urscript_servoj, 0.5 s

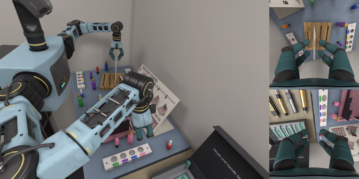R joints 105 68 -90 114 96 -93 -54, 453 -270 313, 15 3 -99, -20 98 0, 29, tips 19 -23 131, 19 23 131, -19 23 131, -19 -23 131. L joints 89 96 -80 116 95 -100 19, 357 438 269, -3 0 -100, -100 1 3, 22, tips 19 19 131, 19 -19 131, -19 -19 131, -19 19 131. Torso joints 811. Base. Camera 364 -598 767, 12 78 -61, 99 -9 7
servoj([1.8284, 1.1809, -1.5685, 1.9944, 1.6726, -1.6236, -0.9494]) # right
rq_move(188) # right
set_thumb([0.019, -0.023, 0.131]) # right
set_index([0.019, 0.023, 0.131]) # right
set_middle([-0.019, 0.023, 0.131]) # right
set_ring([-0.019, -0.023, 0.131]) # right
servoj([1.5507, 1.6779, -1.3894, 2.0165, 1.6513, -1.7433, 0.3386]) # left
rq_move(206) # left
set_thumb([0.019, 0.019, 0.131]) # left
set_index([0.019, -0.019, 0.131]) # left
set_middle([-0.019, -0.019, 0.131]) # left
set_ring([-0.019, 0.019, 0.131]) # left
set_torso([0.811])
set_base([0.000, 0.000, 0.0000])

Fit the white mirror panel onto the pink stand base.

rq_move(189) # right
set_thumb([0.019, -0.022, 0.131]) # right
servoj([1.4867, 1.7254, -1.4463, 2.0594, 1.6108, -1.6127, 0.3263]) # left
rq_move(226) # left
set_thumb([0.019, 0.014, 0.131]) # left
set_index([0.019, -0.015, 0.132]) # left
set_middle([-0.019, -0.014, 0.131]) # left
set_ring([-0.019, 0.014, 0.131]) # left
set_base([0.000, 0.000, -0.0002])
